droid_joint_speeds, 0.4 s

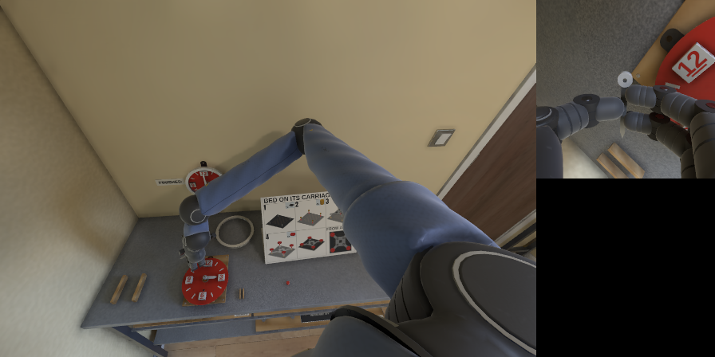R joints 82 27 -110 120 -59 -44 -12, 662 21 81, 44 19 -88, -89 -7 -46, 0, tips 0 -13 159, 15 9 161, -15 9 160. Torso joints 791. Base. Camera 132 -47 837, 67 -38 -63, -49 -87 0

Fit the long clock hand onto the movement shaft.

[-0.15, 0.08, 0.18, 0.11, -0.24, -0.03, 1.67, 1.00, 0.000, 0.000, 0.000, 0.000, 0.000, 0.000, 0.000, 0.000, 0.000, -0.001, 0.000, 0.000, 0.000]
